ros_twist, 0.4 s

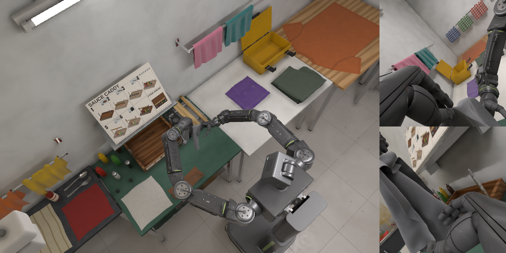R 622 23 224, -41 90 -14, 91 42 1, 35, tips 13 16 105, 17 63 105, 3 64 106, -10 64 102, -23 65 92. L 639 70 392, 12 -46 -88, -23 85 -47, 0, tips 12 -25 104, 18 -37 103, 3 -36 105, -11 -38 103, -23 -40 92. Base. Camera -64 469 1821, 43 -23 -87, -63 -77 -10

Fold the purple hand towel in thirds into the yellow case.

right_twist: {linear: {x: -0.017, y: 0.047, z: -0.007}, angular: {x: 0.00, y: 0.00, z: 0.00}}
right_gripper: {position: 0.035}
right_thumb: {thumb_x: 0.000, thumb_y: 0.000, thumb_z: 0.000}
right_index: {index_x: 0.000, index_y: 0.000, index_z: 0.000}
right_middle: {middle_x: 0.000, middle_y: 0.000, middle_z: 0.000}
right_ring: {ring_x: 0.000, ring_y: 0.000, ring_z: 0.000}
right_little: {little_x: 0.000, little_y: 0.000, little_z: 0.000}
left_twist: {linear: {x: 0.000, y: 0.000, z: 0.000}, angular: {x: 0.00, y: 0.00, z: 0.00}}
left_gripper: {position: 0.000}
left_thumb: {thumb_x: 0.000, thumb_y: 0.000, thumb_z: 0.000}
left_index: {index_x: 0.000, index_y: 0.000, index_z: 0.000}
left_middle: {middle_x: 0.000, middle_y: 0.000, middle_z: 0.000}
left_ring: {ring_x: 0.000, ring_y: 0.000, ring_z: 0.000}
left_little: {little_x: 0.000, little_y: 0.000, little_z: 0.000}
cmd_vel: {linear: {x: 0.000, y: 0.000}, angular: {z: 0.000}}
